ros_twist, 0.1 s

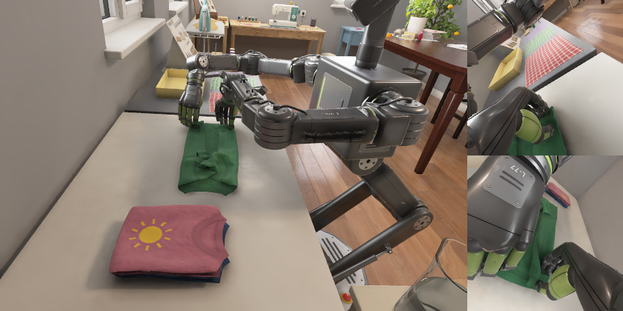R 494 -240 18, 0 0 -100, 33 94 0, 23, tips 14 26 125, 21 63 126, 4 64 125, -13 65 121, -28 67 109. L 365 -219 18, 0 -2 -100, 4 100 -2, 21, tips 15 -28 125, 21 -64 126, 4 -64 126, -13 -64 122, -27 -68 110. Base. Camera 607 760 495, -23 -82 -52, -97 22 7

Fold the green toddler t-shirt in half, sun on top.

right_twist: {linear: {x: 0.007, y: 0.007, z: -0.008}, angular: {x: 0.00, y: 0.00, z: 0.00}}
right_gripper: {position: 0.012}
right_thumb: {thumb_x: -0.001, thumb_y: 0.019, thumb_z: 0.002}
right_index: {index_x: 0.000, index_y: -0.018, index_z: 0.000}
right_middle: {middle_x: 0.000, middle_y: 0.000, middle_z: 0.000}
right_ring: {ring_x: 0.000, ring_y: -0.017, ring_z: 0.000}
right_little: {little_x: -0.008, little_y: -0.021, little_z: 0.000}
left_twist: {linear: {x: -0.002, y: 0.017, z: 0.000}, angular: {x: 0.00, y: 0.00, z: 0.00}}
left_gripper: {position: 0.011}
left_thumb: {thumb_x: -0.001, thumb_y: -0.012, thumb_z: 0.001}
left_index: {index_x: 0.000, index_y: 0.018, index_z: 0.001}
left_middle: {middle_x: 0.000, middle_y: 0.016, middle_z: 0.000}
left_ring: {ring_x: 0.000, ring_y: 0.019, ring_z: 0.000}
left_little: {little_x: -0.001, little_y: 0.016, little_z: 0.000}
cmd_vel: {linear: {x: 0.000, y: 0.000}, angular: {z: 0.00}}
